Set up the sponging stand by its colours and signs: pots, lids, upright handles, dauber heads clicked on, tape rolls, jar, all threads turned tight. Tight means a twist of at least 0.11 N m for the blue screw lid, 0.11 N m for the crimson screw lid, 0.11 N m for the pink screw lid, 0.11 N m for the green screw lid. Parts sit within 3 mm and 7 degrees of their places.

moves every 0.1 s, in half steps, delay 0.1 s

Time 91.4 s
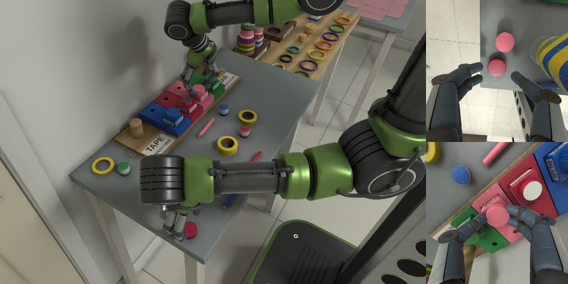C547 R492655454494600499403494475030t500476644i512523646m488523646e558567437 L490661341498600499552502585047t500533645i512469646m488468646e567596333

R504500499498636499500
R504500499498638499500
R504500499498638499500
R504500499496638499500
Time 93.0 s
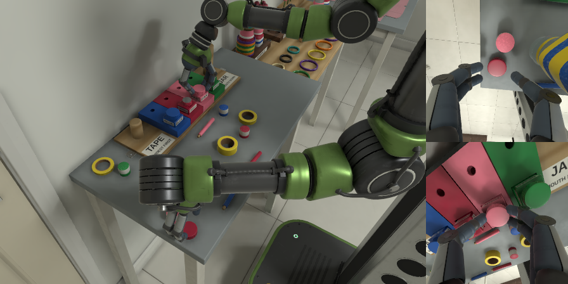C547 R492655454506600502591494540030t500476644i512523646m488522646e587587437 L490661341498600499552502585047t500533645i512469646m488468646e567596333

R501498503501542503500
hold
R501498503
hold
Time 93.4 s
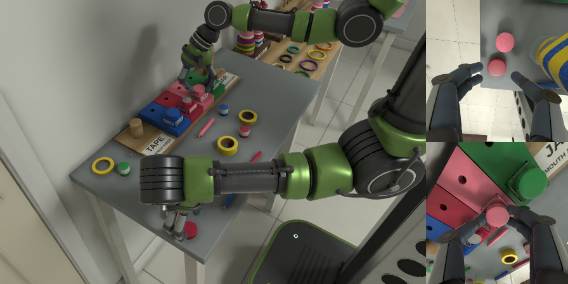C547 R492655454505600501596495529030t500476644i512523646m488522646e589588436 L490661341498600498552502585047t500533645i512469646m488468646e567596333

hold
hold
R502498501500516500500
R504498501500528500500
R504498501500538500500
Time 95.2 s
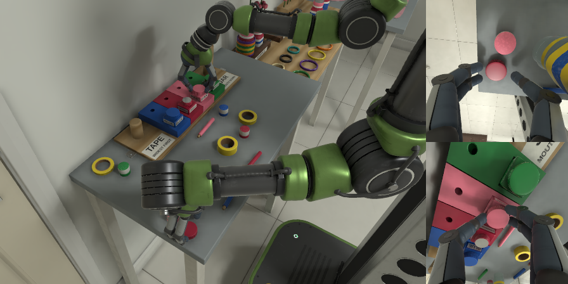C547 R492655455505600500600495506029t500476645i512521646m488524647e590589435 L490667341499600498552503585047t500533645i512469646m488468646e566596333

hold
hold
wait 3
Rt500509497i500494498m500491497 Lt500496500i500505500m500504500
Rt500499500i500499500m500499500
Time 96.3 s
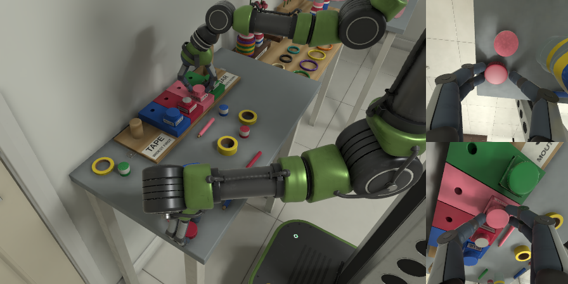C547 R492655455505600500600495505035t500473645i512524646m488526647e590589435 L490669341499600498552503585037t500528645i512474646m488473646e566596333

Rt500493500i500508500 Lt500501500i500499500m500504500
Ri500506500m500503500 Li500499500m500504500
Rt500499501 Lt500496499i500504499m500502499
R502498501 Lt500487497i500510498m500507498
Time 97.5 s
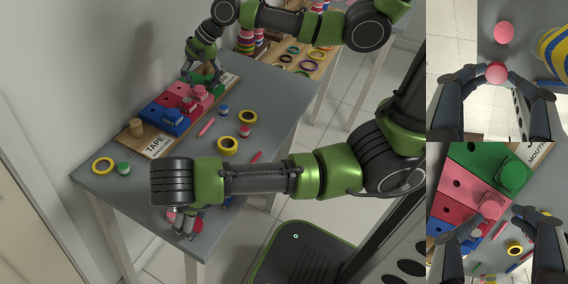C547 R499648452505600501598495521047t500468646i512532646m488532647e600592433 L497659340499600498545503589031t500525645i512476646m488476646e579595334

R645488458496398505500 L592418575500440500500t500483494i500515495m500513496
R643494457496398505500 L558444615500434500500t500482494i500516495
R630498461496412505500 L526470644502432501500t500483494m500514496
R607500466497434503500 L505486659502432501500
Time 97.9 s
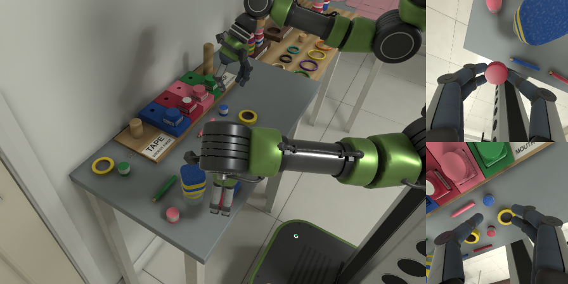C547 R525645445500600501568499573047t500468646i512532646m488532647e618596429 L511646356500600496509505600031t500524644i512476646m488477646e594592329

R575500475497458501500 L496494666504434501500
R543500484498478499500 L491498669506438502500
L490498671506448502500
L490498673506460502500
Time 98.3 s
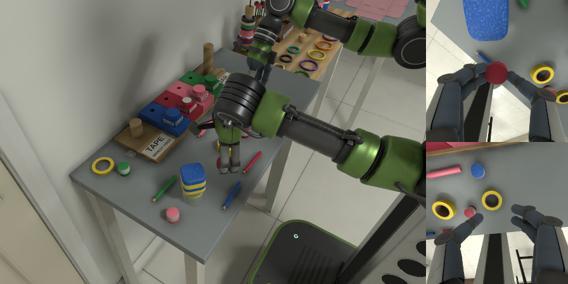C547 R534645442499600500553500585047t500468646i512532646m488532647e625596426 L509645382501600496474504596031t500524644i512476646m488477646e586594321

L485500674504472501500
L478502671
L461504664
L438508650
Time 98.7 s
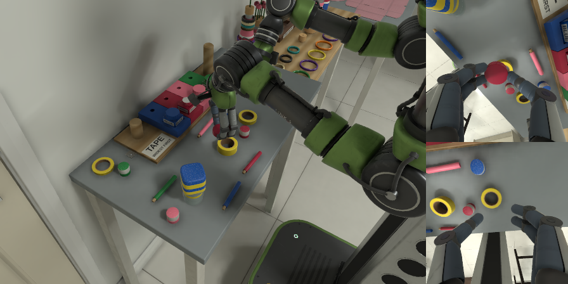C547 R535645442500600500553500585047t500468646i512532646m488532647e625596427 L506646407501600497463503593031t500524644i512476646m488477646e569596331

L419512638
R503500499 L404516627
L404516612
L416514593
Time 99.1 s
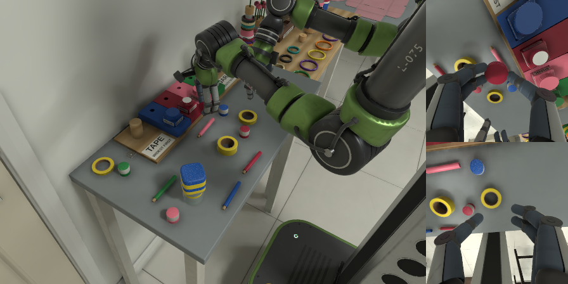C547 R535645442500600500553500585047t500468646i512532646m488532647e625596426 L491649432502600497462503593031t500524644i512476646m488477646e552593351

L440508565
L466504535
hold
Lt500489497i500512497m500509498
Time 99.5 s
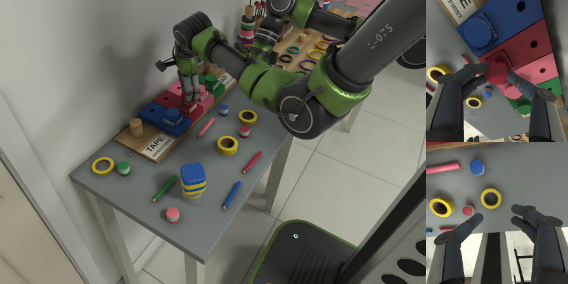C547 R535646442500600500553500585047t500468646i512532646m488532647e625596426 L483650440501600497462503593031t500524644i512476646m488477646e545590359

hold
hold
hold
hold
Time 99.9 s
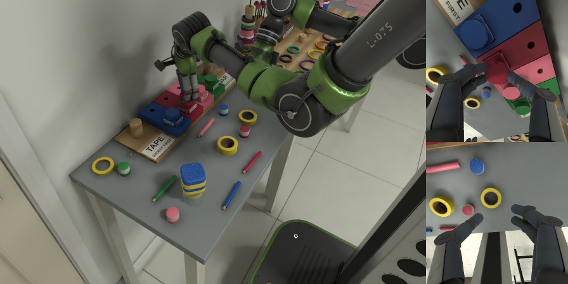C547 R535645442500600500553500585047t500468646i512532646m488532647e625596426 L483650440501600498462503593031t500525644i512476646m488476646e545590359

hold
R501498498 L503498499
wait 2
Rt500498501i500502501m500502501
Rt500487503i500512503m500512503
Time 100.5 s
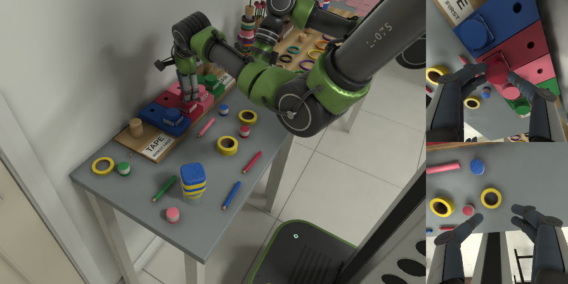C547 R535645442500600500553500585047t500467646i512532646m488532647e625596426 L483650440501600498462503593031t500525644i512476646m488476646e545590359

Rt500472503i500525503m500527503
Rt500466500i500532501m500536500
Rt500470496i500531497m500530496
Rm500518496
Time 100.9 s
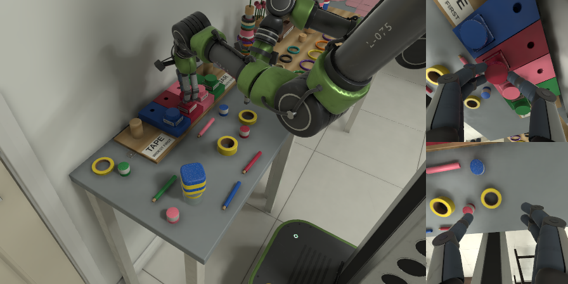C547 R534645442500600500553500585115t500433648i512565649m488567649e625596426 L483650440501600498462503593031t500525644i512476646m488476646e545590359

hold
Ri500503499
Rt500499500
Rt500509500i500492500m500491500 L501502498
Rt500513500i500488500m500488500 L501508498
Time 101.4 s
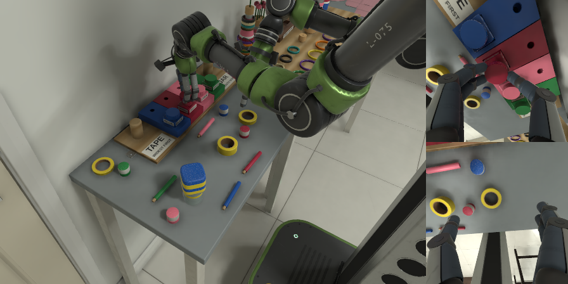C547 R535645442500600500553500585126t500425645i512573647m488574647e625596426 L483650440501600498462503593031t500525644i512476646m488476646e545590359

Rt500512500i500489500m500489500 L501514498
Rt500511499i500490499m500490499 L503522499
Rt500512500i500490500m500489500 L503520499500508500500
Rt500512500i500489500m500489500 L503514499500522500500
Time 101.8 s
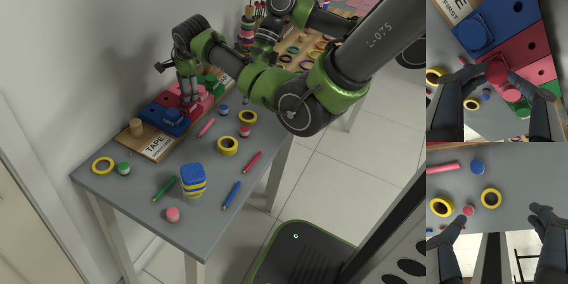C547 R535645442500600500553500585096t500443645i512557647m488556647e625596426 L483653440501600497463503593031t500525644i512476646m488476646e545590359

Rt500512499i500488500m500488500 L503506499500544500500
Rt500512494i500489497m500488496 L503502499500566500500t500488497i500513496m500510497
Rt500512489i500489493m500489492 L503502499500588500500t500486496i500514496m500512496
Rt500513486i500487486m500487485 L503502499500608500500t500484495i500516495m500513496
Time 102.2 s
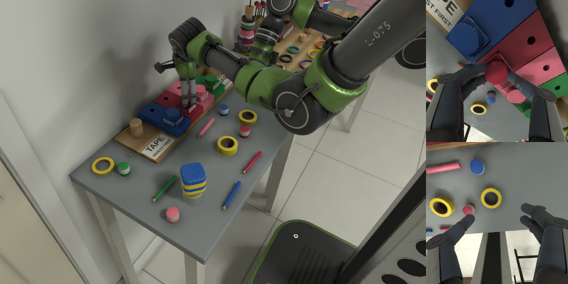C547 R535645442500600500553500585069t500457642i512544645m488543645e625596426 L483654440500600497487503599031t500525645i512476646m488477646e542588361

R500500500t500512489i500488486m500488487 L503502499502624501500t500483494m500513496
Rt500511494i500489491m500489492 L503502499503632499500
Rt500510498i500490496m500490497 L503502499503636499500
Rt500506499i500489499m500489499 L503502499501638498500
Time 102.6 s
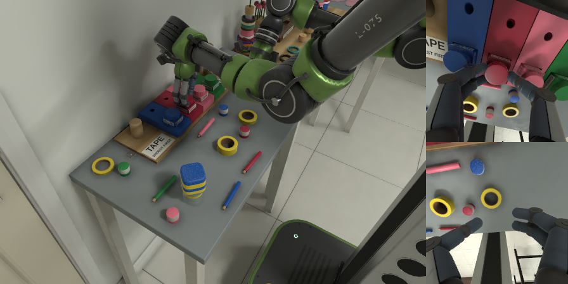C547 R535645442500600500553500585037t500473630i512527631m488527631e625596427 L483654440497600497560504580030t500524644i512476646m488477646e534583367

Rt500505500i500495500m500495500 L503502499501638498500
Rt500505500i500495500m500495500 L503502497499638497500
Rt500503499i500499499m500499499 L503502497499636497500
Rt500506497i500495498m500495498 L503502497499636497500
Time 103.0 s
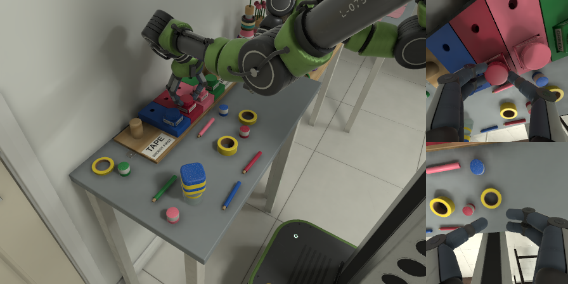C547 R535645442500600500553500585025t500479630i512521631m488520631e625596427 L483654440496600500597504524030t500525644i512477646m488477646e525574377

Rt500502499i500498499m500499499 L503500497499636497500
Rt500505498i500496499m500496499 L501500496498636499500
Rt500500501i500500501m500500501 L503500497496638499500
Rt500498502 L503500497496638499500
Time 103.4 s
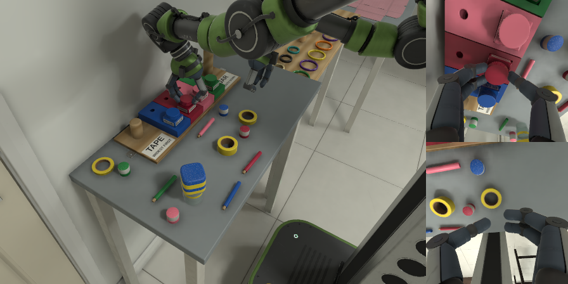C547 R534645442500600500553500585017t500483627i512517629m488517629e625596427 L483654440497600503587504451030t500525644i512477646m488478646e521563388

Rm500502501 L503500497496638499500
Rm500501501 L503502497498638499500
L501502496497638501500
L503502497499636502500
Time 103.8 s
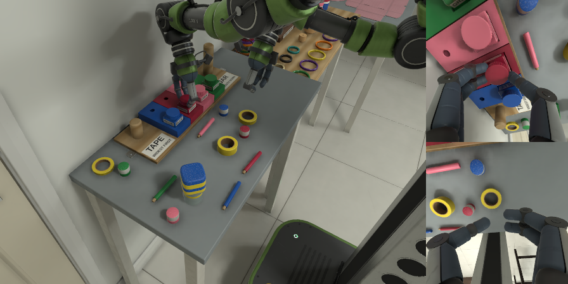C547 R534646442500600500553500585020t500481629i512518630m488518630e625596426 L483655440500600504528504404030t500525644i512477646m488478645e526564390

L501502496499636502500
L501502496497636503500
L501502496497638503500
L501502496499638504500
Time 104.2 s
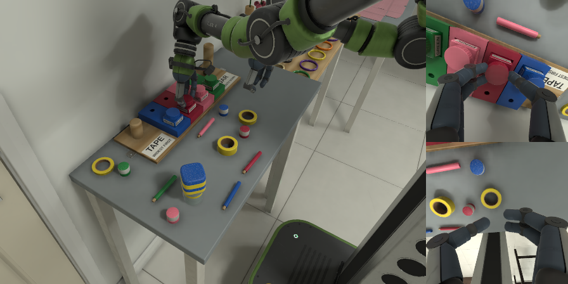C547 R534645442500600500553500585021t500481630i512518630m488519631e625596427 L483655440502600503446504416030t500525644i512477646m488478646e536576383

L501500496499630504500
L501500496499618504500
L501500496499598504500
L501500498499578502500
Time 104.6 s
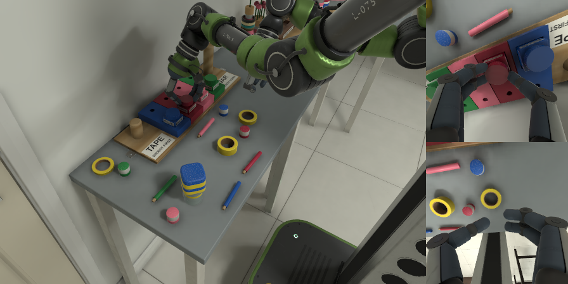C547 R535645442500600500553500585021t500481630i512518630m488519631e625596427 L483655440503600501407503463030t500525644i512477646m488478646e543584373

L501500498501554503500
hold
hold
hold
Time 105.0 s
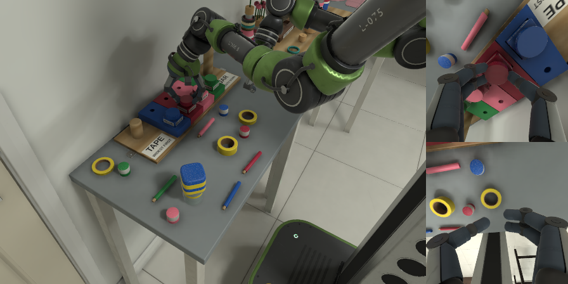C547 R535645442500600500553500585021t500481630i512518630m488519631e625596427 L483655440503600500400503491030t500525644i512477646m488478646e545586369

hold
hold
L501496498t500491498i500508498m500506498
L501494498500498500500t500501500i500501500m500501500
L501494498500482500500t500501500i500499500m500499500
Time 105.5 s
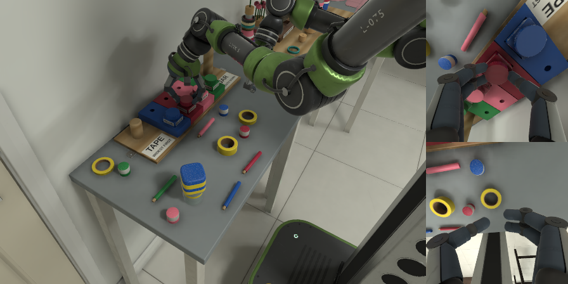C547 R534646442500600500553500585021t500481630i512518630m488519631e625596427 L483654440502600500400502491032t500526645i512476646m488477646e545586369

L501494498500462500500t500502500i500497500m500497500
L501496498500432500500t500501500
L501496496500406500500
L503498497500386500500
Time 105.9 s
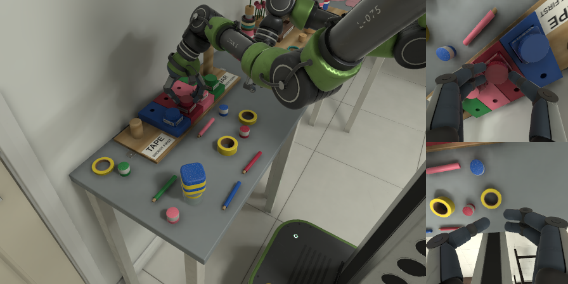C547 R534645442500600500553500585021t500481630i512518630m488519631e625596427 L483654440503600502412503453037t500528645i512473646m488474646e542583373

L503498497500374500500i500499500m500498500
L501498496500366500500
L501496496498364499500i500499500
L501496496498362499500
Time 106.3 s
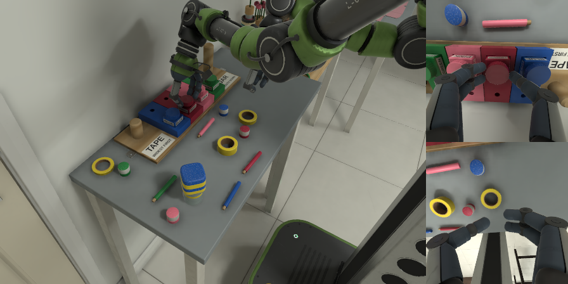C547 R534646442500600500553500585021t500481630i512518630m488519631e625596427 L483654440501600504467504406039t500529645i512473646m488473646e535575383

L501496496498362499500
L504496495498362499500
L504496495498362499500
L504496495498362499500
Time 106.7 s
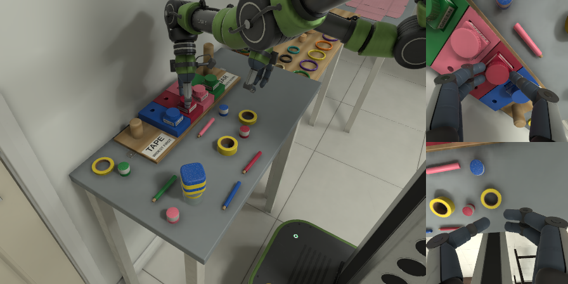C547 R534646442500600500553500585021t500481630i512518630m488519631e625596426 L483654440499600503534504406039t500529645i512472646m488472646e525564390

L501496496498362499500
L503496497501362498500
L503496497501362498500
L503496497501362498500
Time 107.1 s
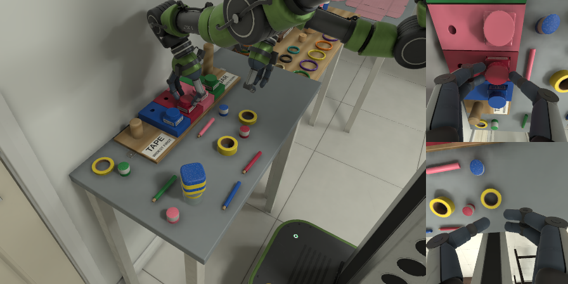C547 R534646442500600500553500585021t500481630i512518630m488519631e625596426 L483654440496600501590504457039t500529645i512472646m488472646e522565386

L505496497501362498500
L503496497503362499500
L505498497503362499500
L503498497503362499500
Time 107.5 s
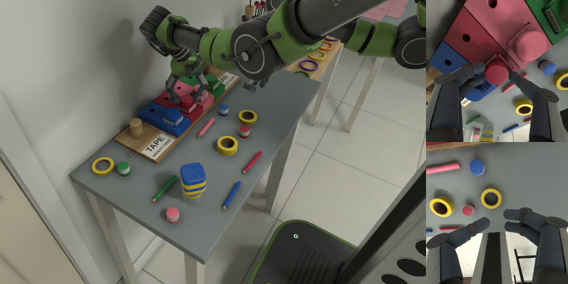C547 R534645442500600500553500585021t500481630i512518630m488519631e625596426 L483654440496600498590504542039t500528645i512472646m488472646e527576374

L504498499503364499500
L503498499503368499500
L502498501503378499500
L502498501503398499500
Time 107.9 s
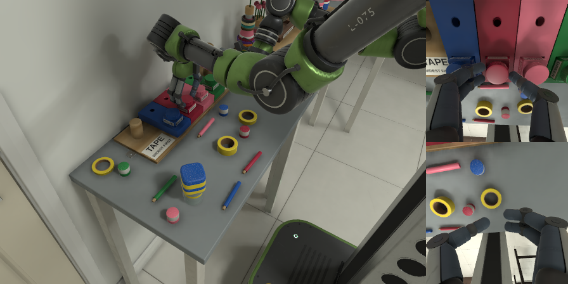C547 R534645442500600500553500585021t500481630i512518630m488519631e625596426 L483654440498600497546503589039t500528645i512472646m488472646e536585365

L502498501502422501500t500501500i500499500
L503498499502450501500m500499500
Lt500501501m500499501
hold
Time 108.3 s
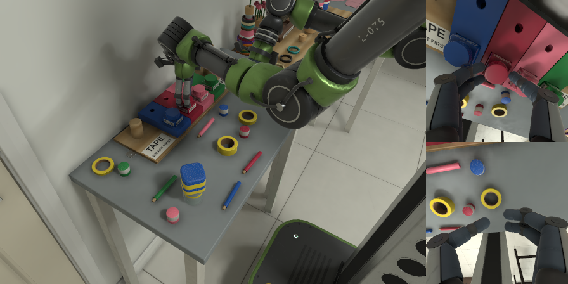C547 R534646442500600500553500585021t500481630i512518630m488519631e625596427 L483654440500600497512503599040t500529645i512472646m488472646e540588361

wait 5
L503498497
hold
hold
hold
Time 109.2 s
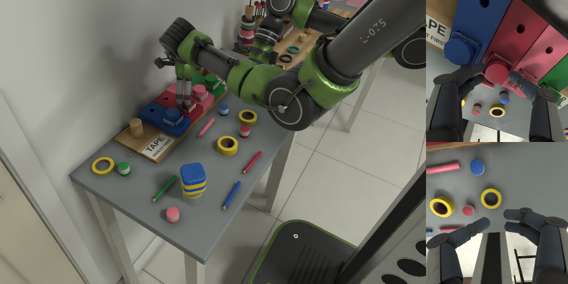C547 R534645442500600500553500585021t500481630i512518630m488519631e625596427 L483654440500600498512502599041t500530646i512472646m488471647e540588361

Lt500495500i500503501m500505500
Li500504501
Lt500494500m500505500
Lt500497500i500506500m500505500
Lt500496499i500504499m500503499
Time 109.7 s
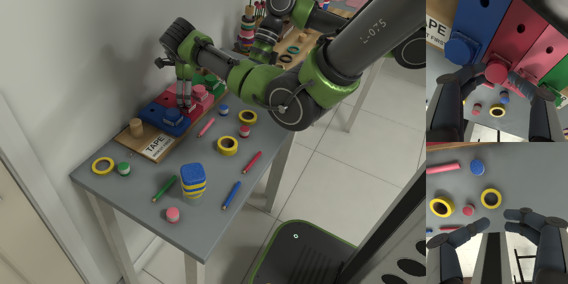C547 R534646442500600500553500585021t500481630i512518630m488519631e625596427 L483654440500600498512503599034t500526646i512474647m488475647e540588361

Lt500488496i500509497m500508497
Lt500481492i500514495m500513495
Lt500480492i500515495m500515495
L501498498500502500500i500516495
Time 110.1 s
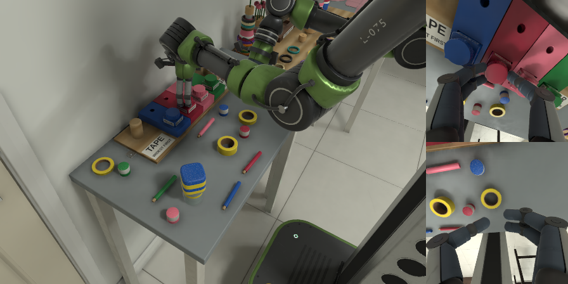C547 R534646442500600500553500585021t500481630i512518630m488519631e625596427 L483654440500600497512503599030t500523645i512475647m488476646e540588361

L501500498500514500500t500482494m500516495
L503502499500532500500
L503502499500556500500
L503500499500576500500
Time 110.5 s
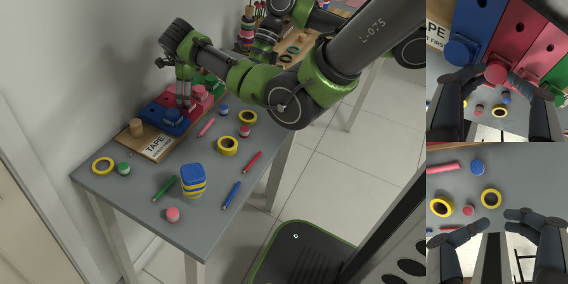C547 R534645442500600500553500585021t500481630i512518630m488519631e625596427 L484654440499600497526503596030t500523645i512475647m488477646e539587362

L501500498500600500500
L501500496500616500500
L501500496500628500500
L501500496501634498500
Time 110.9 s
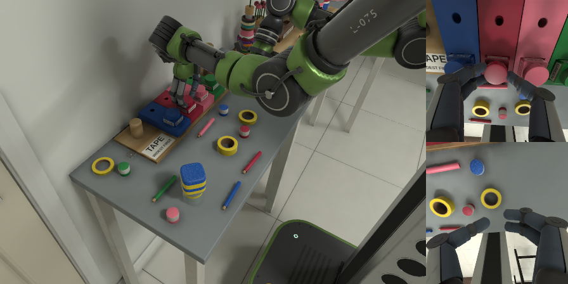C547 R534645442500600500553500585021t500481630i512518630m488519631e625596427 L483655440497600498576504564030t500523645i512476646m488477646e531581369

L503498497499636497500
L503498497499636497500
L503498497499636497500
L503498497498636499500
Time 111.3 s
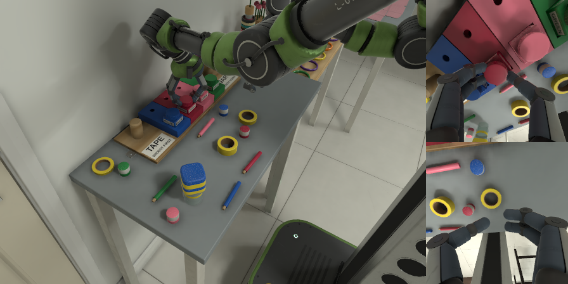C547 R534645442500600500553500585021t500481630i512518630m488519631e625596427 L483655440496600500600504503030t500523645i512476646m488477646e523571380

L501498496498636499500
L503498497498636499500
L501498496498636499500
L501498496497636501500
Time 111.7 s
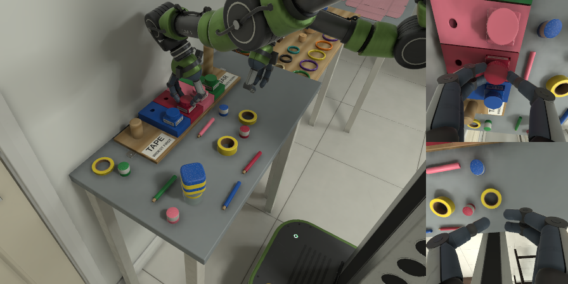C547 R534645442500600500553500585021t500481630i512518630m488519631e625596426 L483655440498600503574504433030t500523645i512476646m488477646e522562389

L501498496497636501500
L501498496497636501500
L501498496497636501500
L501498498499636504500
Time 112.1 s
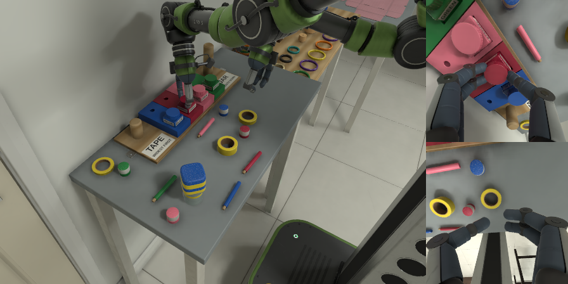C547 R534646442500600500553500585021t500481630i512518630m488519631e625596426 L483655440501600504507504400030t500523645i512476646m488477646e529568388

L501498498499638504500
L501500498499638504500
L501498498499638504500
L501500498499636504500
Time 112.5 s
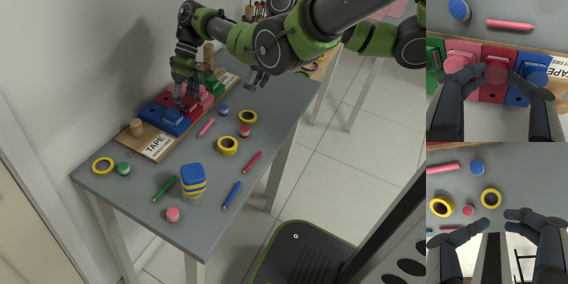C547 R534645442500600500553500585021t500481630i512518630m488519631e625596426 L483655440503600502436504423030t500523645i512476646m488477646e538579379

L501500498501636503500
L500500500501634503500
L501500498501624503500
L503500499501610503500
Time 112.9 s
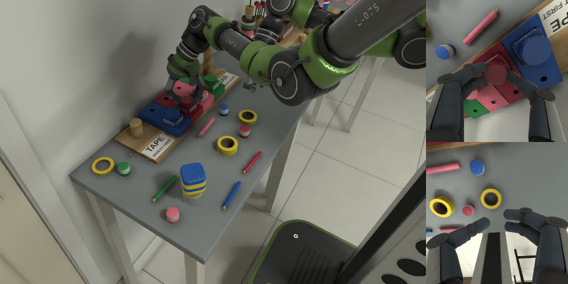C547 R534646442500600500553500585021t500481630i512518630m488519631e625596427 L483655440504600500401504488030t500523645i512476646m488477646e544586369

L503498499503588503500
L503498497503568503500
L500500494501544503500i500517494m500510497
hold
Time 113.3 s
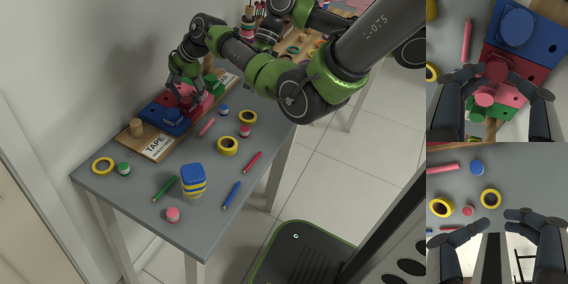C547 R535646442500600500553500585021t500481630i512518630m488519631e625596427 L483655441502600499407503537028t500523645i512474647m488482645e546589363

Li500519494m500507498
hold
hold
hold
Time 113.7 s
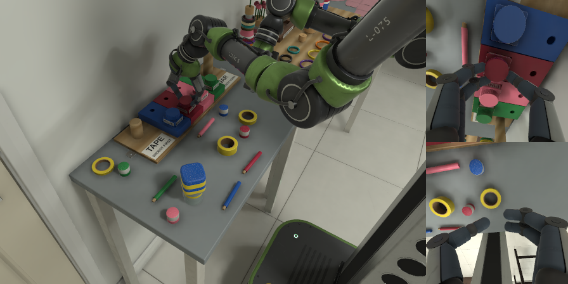C547 R535646442500600500553500585021t500481630i512518630m488519631e625596427 L483655441502600499409503541027t500523645i512474646m488483644e546589363

Lt500491497i500510497m500502499
Lt500501500i500501500m500501500
Lt500502500i500499500m500499500
L499502491t500503500i500498500m500497500
Lt500503500i500497500m500496500
Lt500506500i500494500m500489501
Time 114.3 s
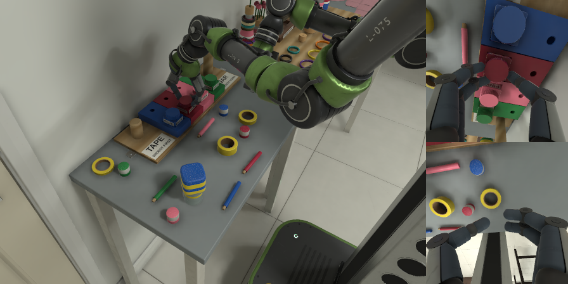C547 R535646442500600500553500585021t500481630i512518630m488519631e625596427 L483655440502600498409503541034t500526645i512471647m488480644e546589363

L497500495502500501500t500507500i500496500m500487502
Li500499500m500487502
Lt500502500m500493501
Lm500499501
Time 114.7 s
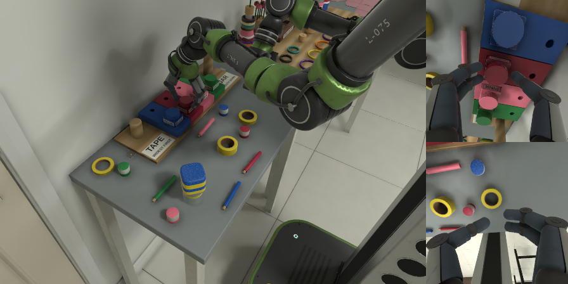C547 R534645442500600500553500585021t500481630i512518630m488519631e625596426 L483655440502600499409502541048t500533645i512468647m488467646e546589362

hold
hold
R499504483500494500500 L499486491m500501500
R492510458500484500500 L493464477500498500500
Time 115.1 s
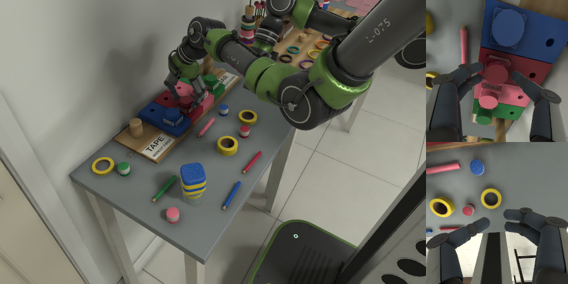C547 R534646441500600500552500585021t500481630i512518630m488519631e625596426 L482654439502600499409502541047t500533645i512468647m488468647e547589362

R482520423500464500500 L480442450500494500500
R474530389500442500500 L464430413500488500500
R469536366500422500500 L450424384500482500500
R466540353500406500500 L443424367499478502500
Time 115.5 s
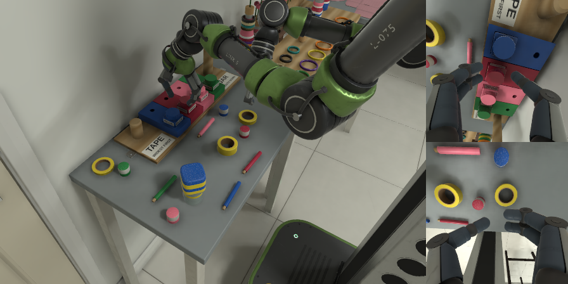C547 R531650427500600500527500596021t500481630i512518630m488519631e620596427 L478645429502600499407502536047t500533645i512468647m488468647e548591356

R465540351500396500500 L439424361499476502500
R468542349498388499500 L439426361499474502500
R468542349498386499500 L439426361499472502500
R468542349498386499500 L441426362499472502500
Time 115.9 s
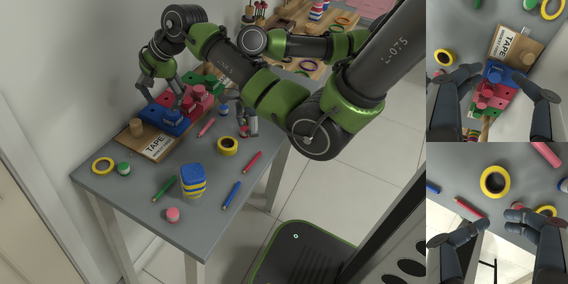C547 R525657402500600501467499595021t500481630i512518630m488519631e605594425 L467632406501600500402501522047t500533645i512468647m488468647e549593348

R467540351498392499500 L441424362499472502500
R469538352498402499500 L440424364499474502500
R473534366498418499500 L445432374499480502500
R479528387498440499500 L456442394499486502500
